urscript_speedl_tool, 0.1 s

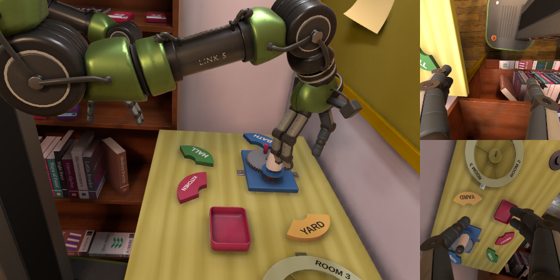R 189 304 476, -2 100 -9, -84 -6 -54, 70, tips 0 -44 146, 12 42 147, -12 42 147. L -246 426 799, 11 99 -1, -99 11 9, 126, tips 0 75 145, 12 -74 147, -12 -74 147. Camera 1339, 4 51 86, 100 -7 0

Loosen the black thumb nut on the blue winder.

speedl(in_tool([-0.007, -0.012, -0.004, -0.02, -0.01, 0.04]), a=5) # right
rq_move(114) # right
set_thumb([0.000, 0.000, 0.000]) # right
set_index([0.000, 0.000, 0.000]) # right
set_middle([0.000, 0.000, 0.000]) # right
speedl(in_tool([-0.003, -0.003, 0.002, -0.05, 0.01, 0.00]), a=5) # left
rq_move(0) # left
set_thumb([0.000, 0.000, 0.000]) # left
set_index([0.000, 0.000, 0.000]) # left
set_middle([0.000, 0.000, 0.000]) # left
